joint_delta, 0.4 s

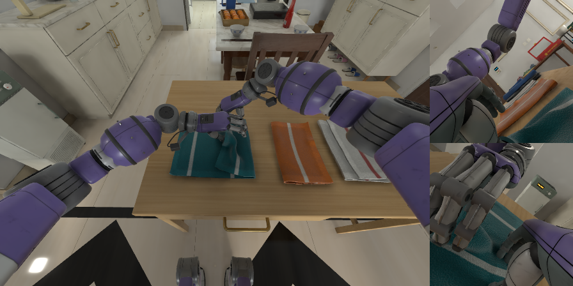R joints 102 27 -78 65 105 -64 -62, 587 -58 781, 0 0 -100, 1 100 0, 40, tips 15 19 125, 21 74 125, 4 74 125, -13 75 121. L joints 74 30 -58 88 124 -45 -86, 493 -67 817, 10 -67 -74, 10 74 -66, 52, tips 15 -14 125, 21 -80 126, 4 -80 125, -13 -81 122. Torso joints 344. Base. Head 0 54. Camera 182 0 1214, 58 0 -81, 0 -100 0

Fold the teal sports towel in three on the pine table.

R500500500500500500500501t499499500i500499501m500500500r500500500 L484538483569498537514501t500500500i500499500m500500500r500500500
